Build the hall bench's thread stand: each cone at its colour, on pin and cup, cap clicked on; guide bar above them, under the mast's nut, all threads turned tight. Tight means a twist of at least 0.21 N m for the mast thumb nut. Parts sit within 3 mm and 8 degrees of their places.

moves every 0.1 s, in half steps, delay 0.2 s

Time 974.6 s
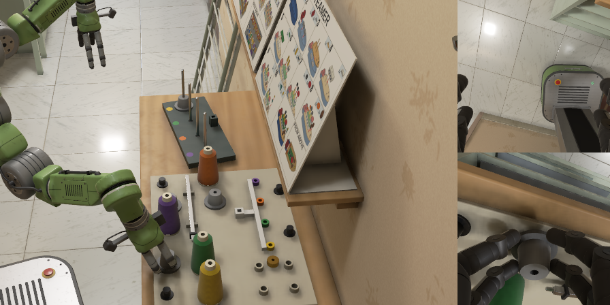C537 R464766506528595514454500589025t518480646i518521647m482523648r482477648e386731538 L392745705500600500539500408126t518574647i518426647m482426647r482574647e337709658

R527420554502502501500r500508497
R534424571502504501500m500491497r500509497
R535430582500506500500
R531440589500504500500m500490497r500510497
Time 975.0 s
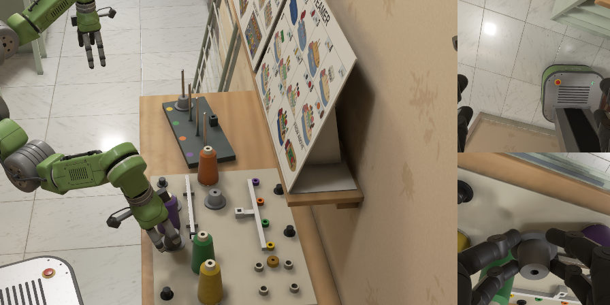C537 R468751514528595514456500590024t518480646i518520647m482523648r482478647e391723540 L392745705500600500539500408126t518574647i518426647m482426647r482574647e337709658

R524450595502504501500m500490497
R516460602502504501500m500489497
R509468607501504498500m500489496r500511496
R505474610501504498500m500488496
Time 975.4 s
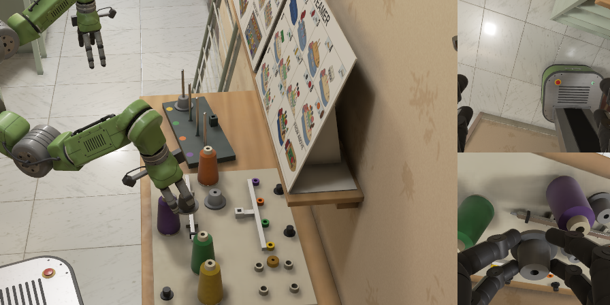C537 R475739533528595512459500591024t518480646i518520647m482523647r482478647e393718546 L392745705500600500539500408126t518574647i518426647m482426647r482574647e337709658

R500482612502504501500r500512496
R497486613502504501500m500488496
R496486612m500487496r500513496
R493484613501502498500
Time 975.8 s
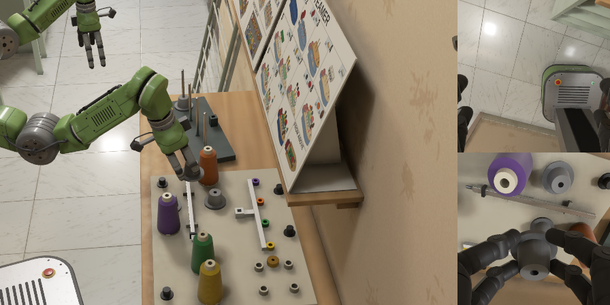C537 R476735556528595511462500593024t518480646i518520647m482522647r482478647e393716554 L392745705500600500539500408126t518574647i518426647m482426647r482574647e337709658

R491484612r500514496e505492538
R489484611502502501500m500486495e508490538
R489480611502502501500r500515495e512486539
R490478609502502501500m500485495e513482542
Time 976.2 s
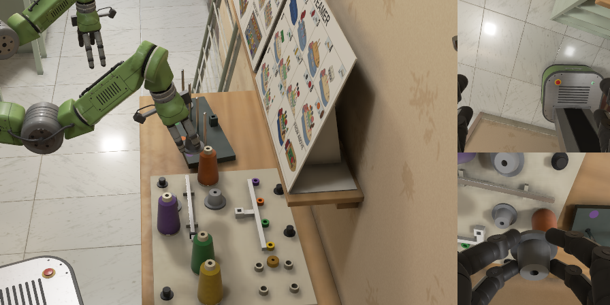C537 R475732580529595510464501593024t518480646i518520647m482522647r482478647e393714562 L392745705500600500539500408126t518574647i518426647m482426647r482574647e337709658

R490478609503502499500e515480546
R490476609503502499500m500485495r500516495e520480550
R489476611501502498500m500484495e521478553
R491476612500502500500r500517495e521474557
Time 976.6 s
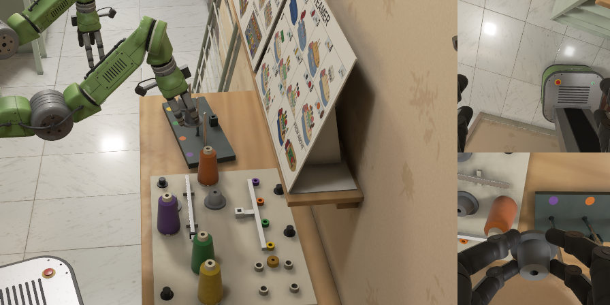C537 R473728603529595510466500594024t518480646i518520647m482522647r482478647e396710572 L392745705500600500539500408126t518574647i518426647m482426647r482574647e337709658

R490480609r500517494e521472557
R491482607503502499500m500483494r500518494e516470557
R491486598503502499500
R491492589503502499500
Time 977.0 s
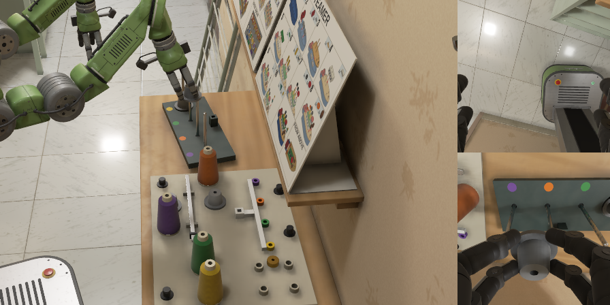C537 R472724626529595509467501595024t518480646i518520647m482522647r482478647e400703584 L392745706500600500539500408126t518574647i518426647m482426647r482574647e337709658

R492502574m500482494r500519494
R493510559501502498500
R496514538r500519493
R497516523m500481494r500520493
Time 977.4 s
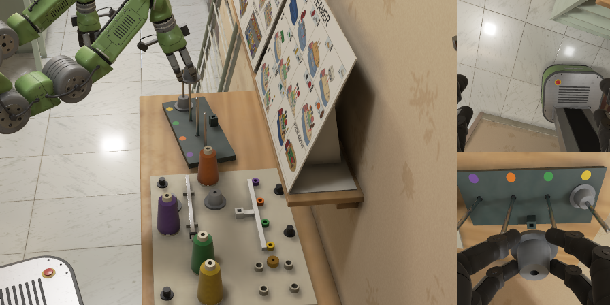C537 R470723644529595509469500595024t518480646i518520647m482522647r482478647e402699593 L392745706500600500539500408126t518574647i518426647m482426647r482574647e337709658

R497514510
R498510504
R499506497m500480493r500521493
hold
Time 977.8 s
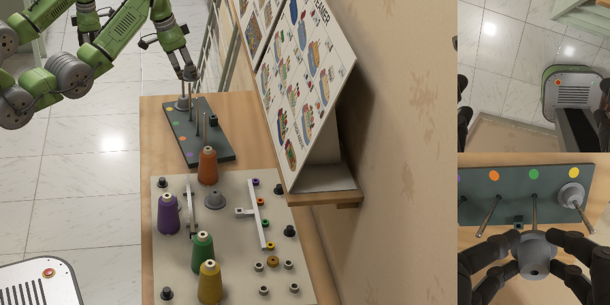C537 R470726649529595509470501595024t518480646i518520647m482522647r482478647e402700595 L392745706500600500539500408126t518574647i518426647m482426647r482574647e337709658

Rm500479493r500521492
hold
Rm500479492r500522492
Rm500478492
hold
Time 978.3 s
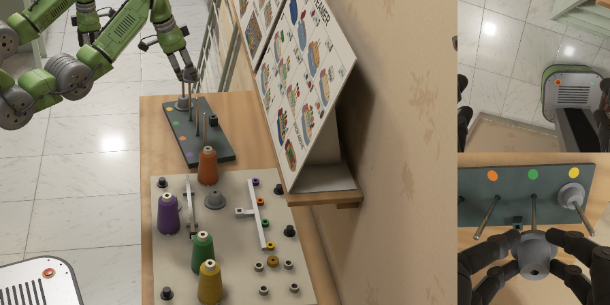C537 R470727649529595509470500595024t518480646i518520647m482522647r482478647e402701595 L392745706500600500539500408126t518574647i518426647m482426647r482574647e337709658

R498498495r500522491
Rm500477492r500523491
Rm500477491
hold
Rm500476491
R498502499r500524491
R496508498502500501500
R495512497m500475490r500524490
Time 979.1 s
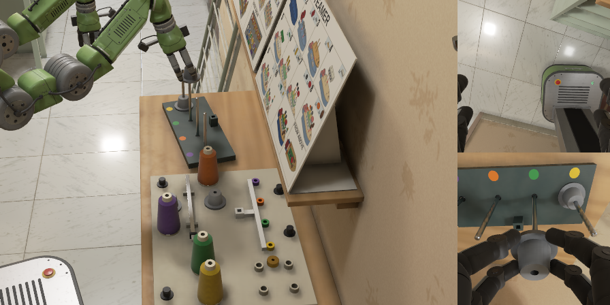C537 R470727649529595509470500595024t518480646i518520647m482522647r482478647e402701594 L392745706500600500539500408126t518574647i518426647m482426647r482574647e337709658

R495512497
R495512497499500502500r500525490
R496512498m500474490
R499512497
